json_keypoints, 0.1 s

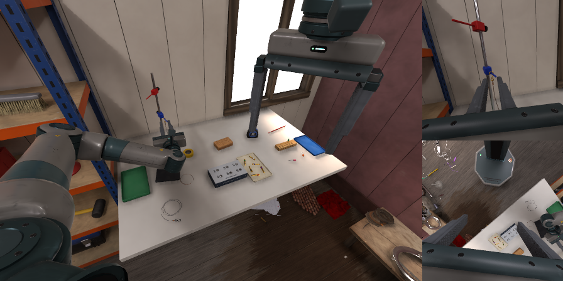R 441 39 550, 0 0 -100, 0 100 0, 128. L 663 568 276, 69 72 0, 72 -69 0, 24. Camera 131 43 756, 69 36 -63, 47 -88 0
{"right": {"points": [441.0, 39.1, 670.5, 440.7, -35.1, 550.6, 441.0, 112.9, 550.4]}, "left": {"points": [580.0, 481.2, 276.3, 679.0, 552.5, 276.2, 647.0, 583.1, 276.1]}}

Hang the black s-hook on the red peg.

{"right": {"points": [440.7, 38.9, 670.5, 440.5, -35.1, 550.6, 440.8, 112.9, 550.5]}, "left": {"points": [577.2, 475.7, 276.5, 676.2, 547.0, 276.5, 644.3, 577.6, 276.4]}}
